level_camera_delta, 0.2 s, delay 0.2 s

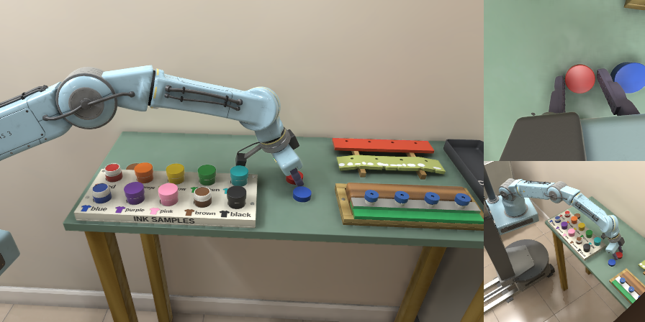R 116 519 730, 42 90 13, 29 0 -96, 46. Base. Camera 535, 0 56 83, 100 0 0

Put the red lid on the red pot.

R500500500500501500492
